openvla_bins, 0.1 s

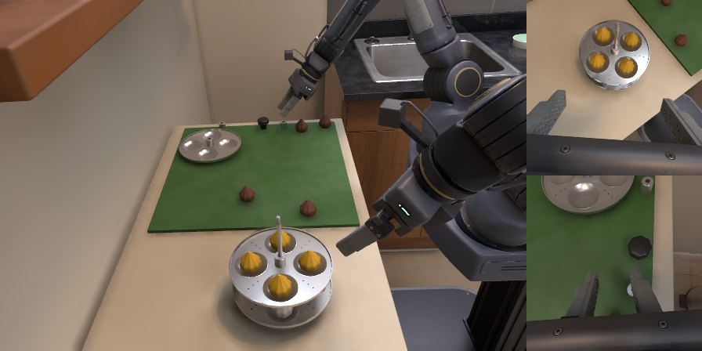R 61 -205 1263, -57 72 40, -15 -56 81, 36. L 145 60 548, -38 47 79, 65 -47 59, 110. Base. Camera 659, -6 -81 -58

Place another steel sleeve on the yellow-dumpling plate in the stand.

128 125 134 128 128 128 84 128 128 128 128 128 128 255 128 128 128
